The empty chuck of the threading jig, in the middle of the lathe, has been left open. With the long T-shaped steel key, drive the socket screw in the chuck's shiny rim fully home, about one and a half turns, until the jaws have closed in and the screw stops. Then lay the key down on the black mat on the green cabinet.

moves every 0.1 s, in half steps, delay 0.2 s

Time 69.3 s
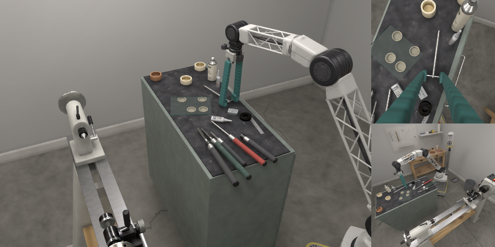C537 R556794688497600504580500560059e642684586

hold
hold
R501496498
R501488498
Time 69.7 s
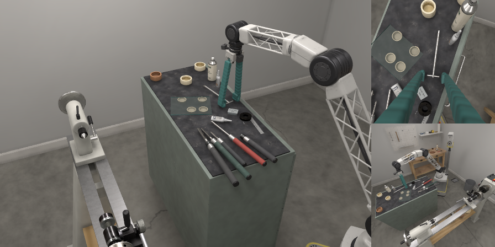C537 R556794688497600504580500560078e642684586

R500474500
R500452500
R502430496500500500507
R506414490
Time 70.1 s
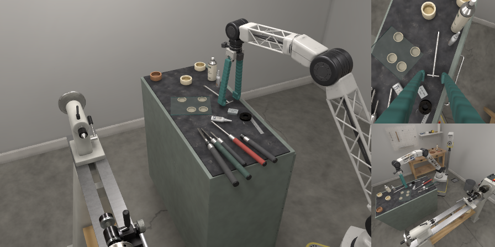C537 R556789688497600504580500560078e642684585

R514408482500500500519
R521408474
R524412469500500500519
R524426469
